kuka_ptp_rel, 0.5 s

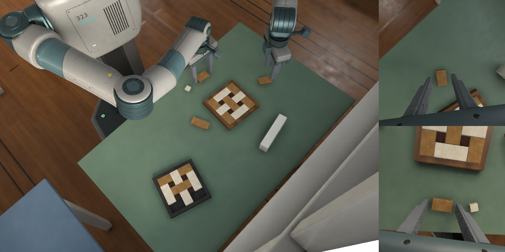R joints 87 -21 -101 100 -95 80 -65, 317 246 23, 0 0 -100, 11 -99 0, 65. L joints 105 75 -113 118 89 -80 -67, 485 448 74, 1 0 -100, 94 -34 1, 45. Torso joints 613. Base. Camera 951 -110 1096, -40 16 -90, 54 84 -8

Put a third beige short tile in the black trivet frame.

R: PTP_REL {A1 -0.11, A2 -0.05, A3 -0.12, A4 -0.12, A5 0.03, A6 -0.02, A7 0.19}
R: GRIP(42.4)
